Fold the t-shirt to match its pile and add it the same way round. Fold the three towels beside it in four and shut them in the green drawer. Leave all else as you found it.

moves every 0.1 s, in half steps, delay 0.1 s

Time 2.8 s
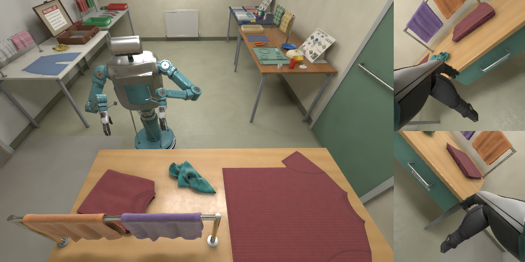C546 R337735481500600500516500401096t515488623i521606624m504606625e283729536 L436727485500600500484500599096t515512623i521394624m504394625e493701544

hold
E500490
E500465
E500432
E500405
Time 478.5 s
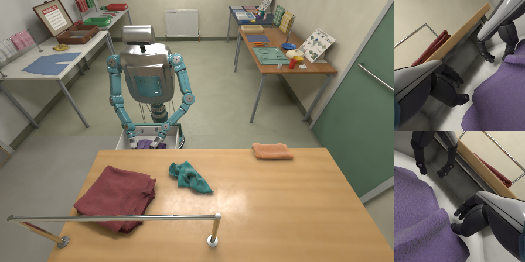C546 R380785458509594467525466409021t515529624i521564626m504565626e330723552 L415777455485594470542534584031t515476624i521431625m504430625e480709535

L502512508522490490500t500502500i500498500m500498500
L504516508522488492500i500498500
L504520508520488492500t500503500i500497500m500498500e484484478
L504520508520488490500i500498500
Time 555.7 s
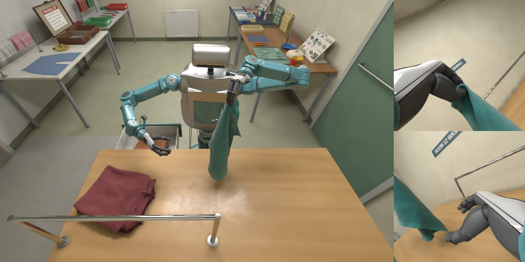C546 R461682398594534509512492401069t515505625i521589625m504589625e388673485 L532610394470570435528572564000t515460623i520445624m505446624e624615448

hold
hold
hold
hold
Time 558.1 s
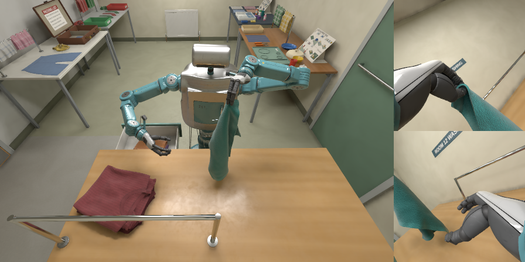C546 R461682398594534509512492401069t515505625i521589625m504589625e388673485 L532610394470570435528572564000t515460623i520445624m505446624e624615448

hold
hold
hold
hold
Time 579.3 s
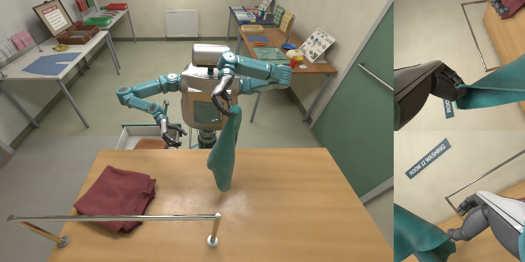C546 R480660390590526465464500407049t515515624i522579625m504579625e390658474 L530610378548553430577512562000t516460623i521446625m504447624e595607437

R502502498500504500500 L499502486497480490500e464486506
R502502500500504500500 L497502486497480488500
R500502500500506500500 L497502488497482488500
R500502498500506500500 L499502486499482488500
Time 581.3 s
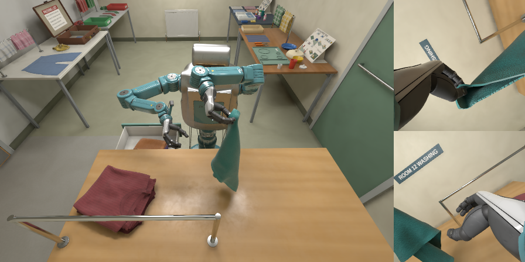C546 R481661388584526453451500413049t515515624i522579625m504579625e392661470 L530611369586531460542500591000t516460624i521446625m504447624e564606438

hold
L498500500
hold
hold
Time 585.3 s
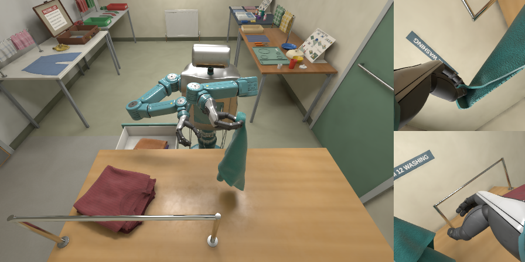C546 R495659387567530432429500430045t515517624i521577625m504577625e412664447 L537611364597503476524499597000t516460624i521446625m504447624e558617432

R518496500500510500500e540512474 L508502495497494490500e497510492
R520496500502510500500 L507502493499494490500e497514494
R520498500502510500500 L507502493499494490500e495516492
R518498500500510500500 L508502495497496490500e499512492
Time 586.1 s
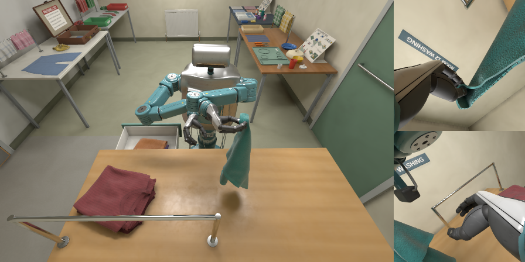C546 R502658387557531424420500440045t515517624i521577625m504577625e427665438 L540611362598490483517499599000t516460624i521446625m504447624e557622429

R502500500
hold
hold
hold
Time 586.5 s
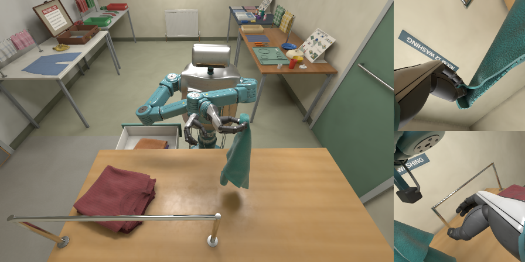C546 R503658387557531424420500440045t515517624i521577625m504577625e428665438 L540611362598489483517500599000t516460624i521446625m504447624e557622429

hold
L500498502
hold
hold
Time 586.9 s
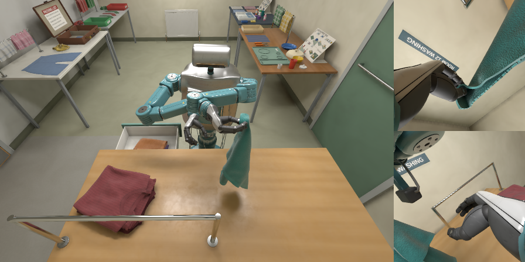C546 R503658387557531424420500440045t515517624i521577625m504577625e428665438 L540611362598490483517500599000t516460624i521446625m504447624e558622429

hold
hold
hold
hold
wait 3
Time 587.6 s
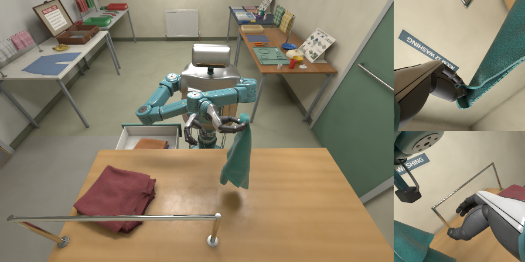C546 R503658387557531424420500440045t515517624i521577625m504577625e428665438 L540611362598490483517500599000t516460624i521446625m504447624e558622429

hold
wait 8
R506500501498502500500
R515502505498504498500
R523502506496506496500e537518488
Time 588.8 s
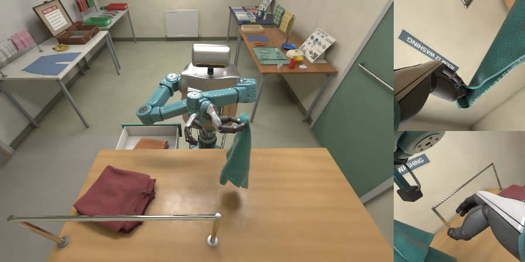C546 R503658387556530423419500441045t515517624i521577625m504577625e428665437 L540611362598489483517500599000t516460624i521446625m504447624e558622429

R529504505494508497500e547532487
R533504505494508497500e555536489
R535504507494508497500e557534490
R537504506493508495500e556526493
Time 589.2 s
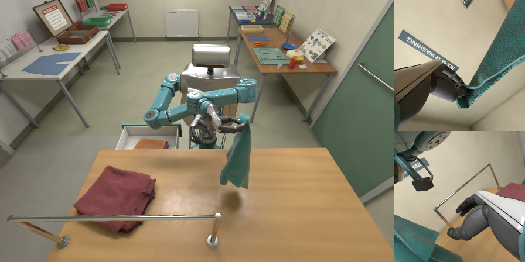C546 R511659388552525418416500446045t515517624i521577625m504577625e441672434 L540611362598490483517500599000t516460624i521446625m504447624e558622429

R537504504491508495500i500501500e554524497
R535506505491510495500e554528501
R535506505494510497500e557538504
R534506503494510497500e561548512
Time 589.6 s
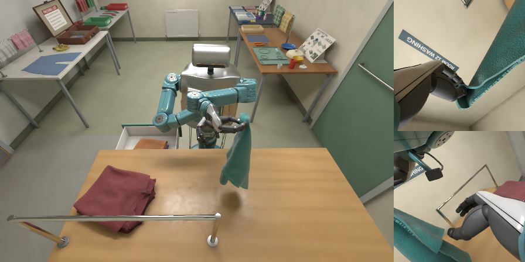C546 R517659389548519414413500451045t515517624i521577625m504577625e450676434 L540611363598490483517500599000t516460624i521446625m504447624e558622429

R534508503491510495500e560544514
R536508500489510495500e556528513
R538506496487512495500e551514509
R539508492487512495500
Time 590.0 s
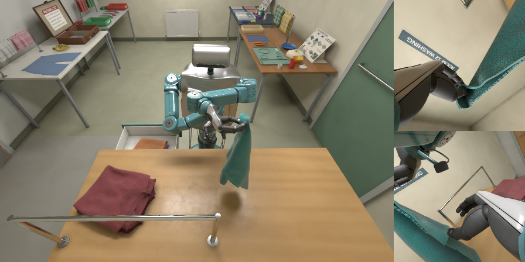C546 R525661389541512410409500458045t515517624i521577625m504577625e462685436 L540611362598490483517500599000t516460624i521446625m504447624e558622429

R537510488489512495500
R531510485491510495500
R526508483492510497500
R520508482494506499500
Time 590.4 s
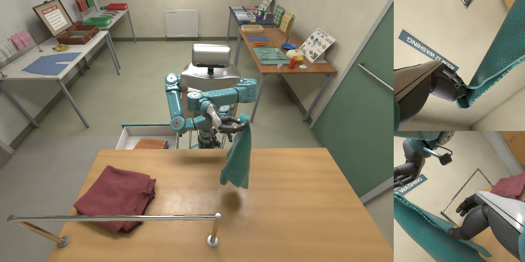C546 R532662386533504406406500467045t515517624i521577625m504577625e472686438 L540611362598490483517500599000t516460624i521446625m504447624e558622429

R516506480
R510506481 L500500500
R506504483
R503502492
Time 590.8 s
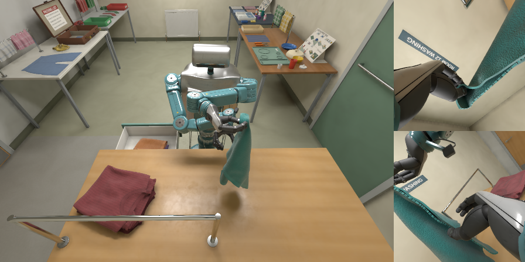C546 R535664382532501405405500468045t515517624i521577625m504577625e477685439 L540611362598490483517500599000t516460624i521446625m504447624e558622429

R502500498
hold
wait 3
R500502496
R499504490e498494496
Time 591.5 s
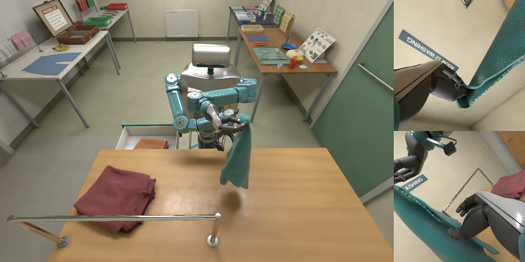C546 R535664381532502405405500468045t515517624i521577625m504577625e477685439 L540611362598490483517500599000t516460624i521446625m504447624e558622429

R501504486e497488494
R500506484e497488492
R499506486e495488492
R497506486e493488495
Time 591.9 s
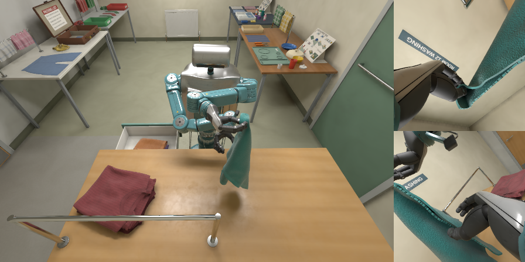C546 R535665378532502405405500468045t515517624i521577625m504577625e476683438 L540611362598490483517500599000t516460624i521446625m504447624e558622429

R495504488
R495502492t500502500i500497500m500498500
R489502495t500504500m500499500
R486502497502502500500t500502500i500498500m500498500
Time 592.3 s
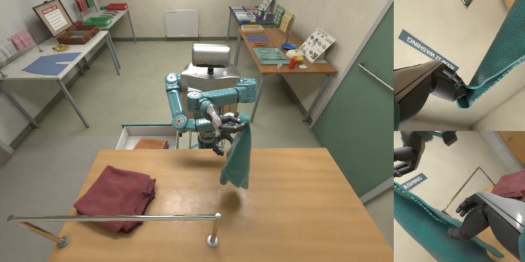C546 R534666376532502405405500468044t515518624i521576625m504576625e475682437 L540611363598490483517500599000t516460624i521446625m504447624e558622429

R486502499500504500500t500504500i500496500m500495500
R490500499500504500500t500504500m500498500
R492500499t500501500i500498500 L500500500500498500500
R494500499500502500500t499503500i500495500m500496500
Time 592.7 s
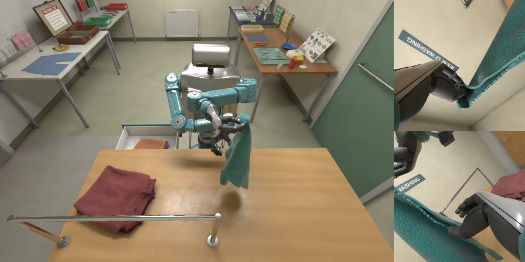C546 R531666375530502405405500470036t516522624i521572625m504573625e473683437 L540611362598490484516500599000t516460624i521446625m504447624e557622429

R496500500t499503500i500495500
Ri500495500
Rt500504500m500496500
Rt500502500i500498500m500499500
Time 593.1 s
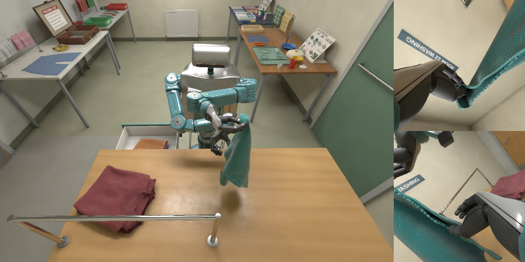C546 R531666375529502404404500471029t515524624i521567625m504569625e473683437 L540611363598490484516500599000t516460624i521446625m504447624e557622429

Rt501509498i500494498m500497499
Rt500501500i500499500m499500500
Rt500505499i500496499m500498500
Rt500497501i500503501m500500501
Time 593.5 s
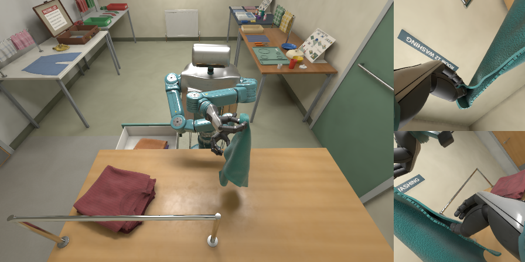C546 R531666375529502404404500471021t515529624i521564625m504567625e473683437 L540611362598490484516500599000t516460624i521446625m504447624e557622429

Rt500498501
hold
hold
hold
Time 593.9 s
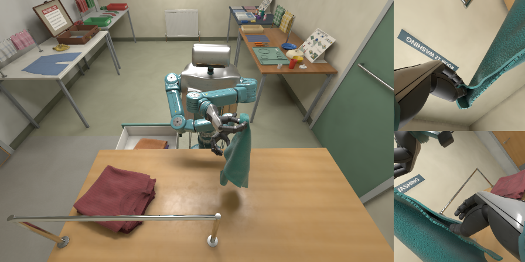C546 R531666375529502404404500471024t515527625i521566625m504567625e473683437 L540611362598490484516500599000t516460624i521446625m504447624e557622429

Rt500501500m500499500
R498500500t500504500i500499500
R498500498t500508498i500496499m500497499
R496498498t500504500i500496500m500496500
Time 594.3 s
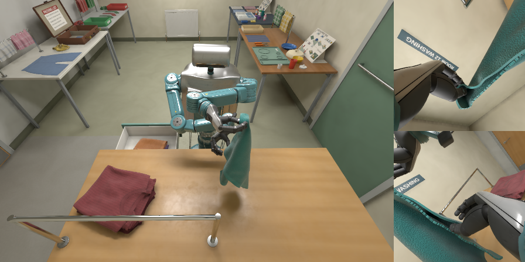C546 R530666375529502404404500471019t515531624i521565625m504565625e473683437 L540611362598490484516500599000t516460624i521446625m504447624e557622429

R496498496500502500500t500505498i500497499m500498499
Rt500499501i500500501m500499501
R498500498t500500501i500499500m500498500
Rt500504499i500497499m500498499
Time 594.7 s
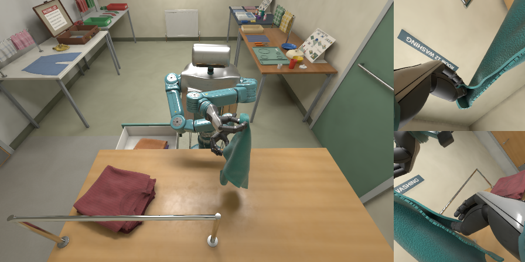C546 R530666375528502404404500472014t515533624i521562625m504563625e473683437 L540611362598490484516500599000t516460624i521446625m504447624e557622429

R498500498t500501500i500498500m500498500
Rt500503500i500497500m500496500
Ri500498501
Rt500502500i500499500m500499500
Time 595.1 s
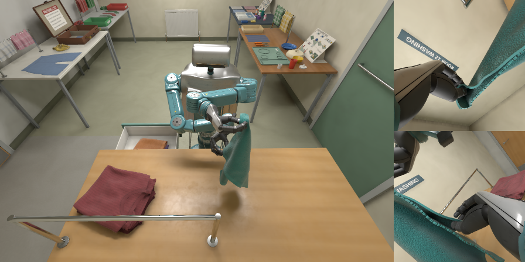C546 R529666375528502404404500472008t515536624i521559625m504559625e473683437 L540611362598490484516500599000t516460624i521446625m504447624e557622429

Rt501510497i500494498m500497499
Rt502517494i499489496m500495498
Rt501513495i499492497
Rt500509497m500498499
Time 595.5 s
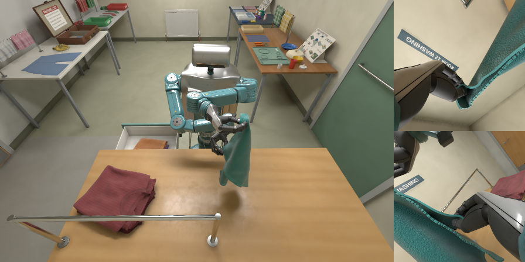C546 R529666375528502404404500472000t516541623i521556624m504555624e473683437 L540611362598490484516500599000t516460624i521446625m504447624e557622429

Rt500507498i500495499
Rt500505498i500496499
Ri500496499
Rt500507498i500494498m500499500
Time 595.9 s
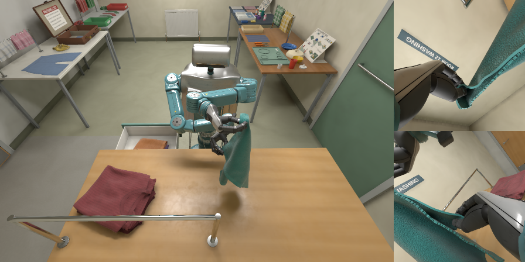C546 R529666375528502404404500472000t516540623i521556625m504555624e473683437 L540611362598490484516500599000t516460624i521446625m504447624e557622429

Rt501514495i499490496m500497499
Rt502517493i499488495m500496498
hold
hold
hold
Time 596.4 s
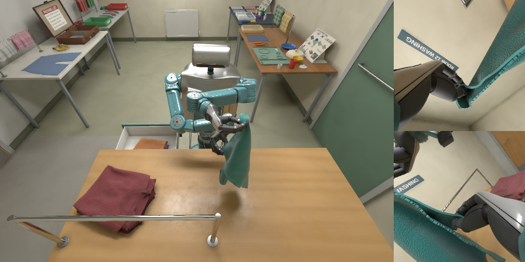C546 R529666375528502404404500472000t516542623i520556625m504554623e473683437 L540611362598490484516500599000t516460624i521446625m504447624e557622429

hold
hold
hold
hold
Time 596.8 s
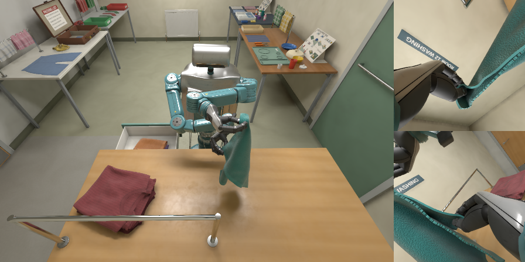C546 R529666375528502404404500472000t516542623i520556625m504554623e473683437 L540611362598490484516500599000t516460624i521446625m504447624e557622429

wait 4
R498498500502496502500 L502500500500502502500
R494496503504494504500 L504498502501502506500
R490492503507492505500e475488490 L504496502499504510500
R488492505509490507500e469478487 L504498502499504512500
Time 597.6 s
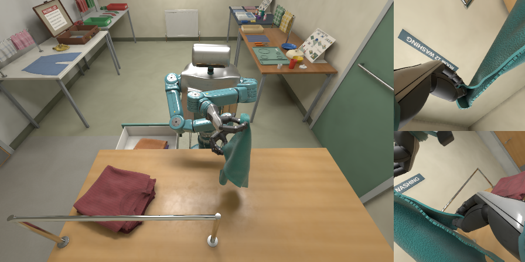C546 R529665375530504405405499470000t516542623i520556625m504554623e471683437 L541611362598492483517500599000t516460624i521446625m504447624e558622429

R487490507511488509500e462472486 L506498501501504512500
R485488508511486511500e458466484 L508496503501504514500
R484488506511486511500e458464486 L508496503499504514500
R484488506511486511500e463472492 L506496503499504514500
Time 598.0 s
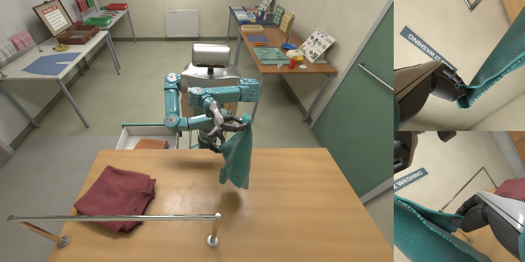C546 R526663376539514409409495460000t516542623i520556624m504554623e461675433 L542611363598502479521502598000t516460624i521446625m504447624e562621428

R484488506513486511500e465480495 L506498503500506516500
R484488506513486511500 L506498503500506516500
R484486504511486509500 L508498503499504514500
R484486504511486509500 L508496503499504514500
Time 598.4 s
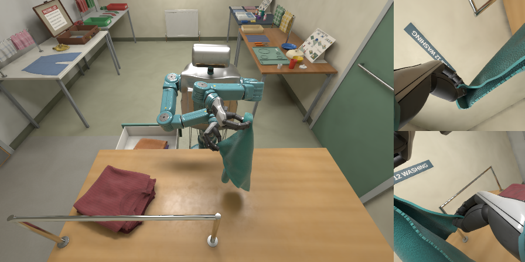C546 R523661378547526415414492450000t516541623i520556624m504554623e453672432 L543611363596513475524505597000t516460624i521446625m504447624e566620428

R484486506511486511500 L507498505501506514500
R484486506511488511500 L507498505502504516500
R484486504511488511500 L506498503500504516500
R484486502511486511500 L506496503499504514500
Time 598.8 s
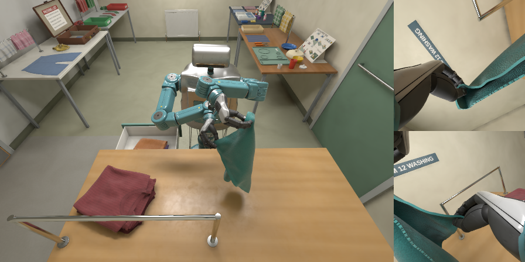C546 R520659379552536423420490441000t516541623i520556624m504554623e447669432 L545610364593524472527507596000t516460624i521446625m504447624e570619428

R484484502511486509500 L506498503499506514500
R484484504511486509500 L507498505499506514500
R484484504509486513500e470476503 L507498505500504516500
R484484504506486516500e470474503 L507498505500502516500
